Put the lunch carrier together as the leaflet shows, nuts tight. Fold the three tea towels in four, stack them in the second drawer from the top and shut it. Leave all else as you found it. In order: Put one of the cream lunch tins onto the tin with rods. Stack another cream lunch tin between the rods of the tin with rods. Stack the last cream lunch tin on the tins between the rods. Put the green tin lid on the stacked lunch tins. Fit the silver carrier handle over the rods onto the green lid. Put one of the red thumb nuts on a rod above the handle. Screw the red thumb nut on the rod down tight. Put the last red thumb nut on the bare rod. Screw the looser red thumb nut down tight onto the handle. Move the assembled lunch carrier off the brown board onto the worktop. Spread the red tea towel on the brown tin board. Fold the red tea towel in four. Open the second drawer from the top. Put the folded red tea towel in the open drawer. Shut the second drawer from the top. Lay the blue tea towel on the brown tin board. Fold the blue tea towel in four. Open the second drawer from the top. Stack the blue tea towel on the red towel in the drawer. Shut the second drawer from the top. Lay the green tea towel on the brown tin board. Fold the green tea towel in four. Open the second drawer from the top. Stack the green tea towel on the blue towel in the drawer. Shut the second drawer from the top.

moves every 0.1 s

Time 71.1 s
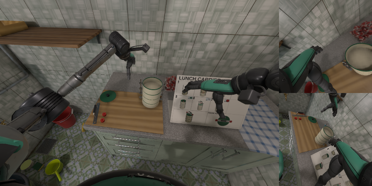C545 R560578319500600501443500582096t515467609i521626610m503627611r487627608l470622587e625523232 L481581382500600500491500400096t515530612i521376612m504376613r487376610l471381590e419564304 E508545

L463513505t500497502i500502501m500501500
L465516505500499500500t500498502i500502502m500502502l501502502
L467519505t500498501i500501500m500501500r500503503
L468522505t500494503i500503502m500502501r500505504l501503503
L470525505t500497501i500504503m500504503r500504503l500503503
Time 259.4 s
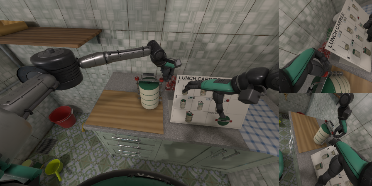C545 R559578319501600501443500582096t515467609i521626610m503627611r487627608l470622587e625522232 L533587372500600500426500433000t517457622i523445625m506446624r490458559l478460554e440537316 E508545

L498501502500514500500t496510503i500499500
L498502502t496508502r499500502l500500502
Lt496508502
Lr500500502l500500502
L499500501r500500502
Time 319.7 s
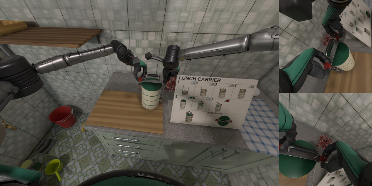C545 R535589370501600501542499591020t515529624i524565625m506563624r490543556l478541551e580507291 L496588377500600500423500436017t515470624i524438626m507437625r489457556l478458551e412538309 E508545

Rt500498500i500503500m500503500 Lt499487496
Rt500497500m500503500 Li499508497
Rt500498500 Li498508498m499506498
Rt500498500m500502500r500498504l500500502 Lt499487496
Ri500501500m500502500l500499503
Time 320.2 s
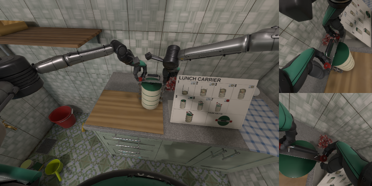C545 R535589370500600501542499591027t515526624i524568625m506567625r490542557l478541552e580507291 L496588377500600500423500436018t515470624i523438626m506436625r489457556l478458551e412538309 E508545

R499499499500496500500t500499500r500498507l501498506
R499499500500490500500m500501501r500500504 Lt500488496
R500499500500482500500t500499500m500501501r500500503l500500503 Lt500488497
R500500499500474500500r500500502l500500502 Lt500489497i499507498
R501499499500469500500r500500502l500500502 Lt500488497
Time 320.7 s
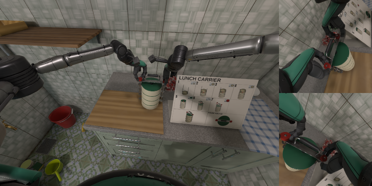C545 R535589370501600501512499599029t515525624i524569625m506569625r490541563l478540558e585508288 L496588377500600500423500436018t515470624i523438626m506437625r489457556l478458551e412538309 E508545

R500499500500467500500r500500502l501499502
R500499500500467500500r500500502
R500500500500467500500
R499499500500471500500r500499501
R500499500500477500500 Lt499489497m500505498
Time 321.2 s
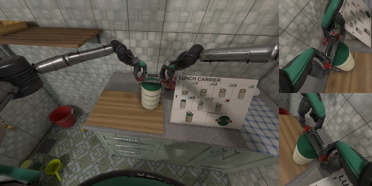C545 R535589370501600501457500590029t514525624i524569625m506569626r490541566l479539559e594513284 L496588377500600500423500436018t515470624i524438626m506437625r489457556l478458551e412538309 E508545

R500499500500485500500
R500500500
Lt500490497
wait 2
Rt501504500i500495500m500495500
Lt500488497
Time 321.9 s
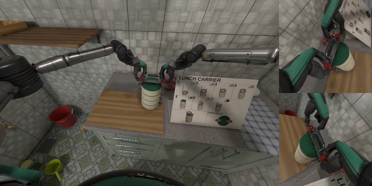C545 R535589370501600501449500586028t515525624i524568625m506568626r490540566l479539559e596516284 L496588377500600500423500436018t515470624i523438626m506436625r489457556l478458551e412538309 E508545

Ri500495500m500494500
Rt500503501i500500499m500496500
Rt500503501i500501500
Rt500499500i500499500
Rt500507497i499494499m500496498r500500499l500500499
Rt501513496i499490498m500493497r500500497l500500497
Rt501515495m500492496l501500497
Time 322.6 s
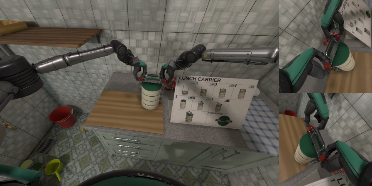C545 R535589370501600500449500586018t515530624i524565625m506561625r490540565l479539558e596516284 L496588377500600500423500436018t514470624i523438626m506436625r489457556l478458551e412538309 E508545

Rt501516495i499491497r500500497
R500500499500502500500t501512496i499493498m500495498r500500497l501501497
R500500499500506500500
R500500500500512500500t501511497r500500497 Lt500489497
R500500500500518500500t501512497r500500497l500500498
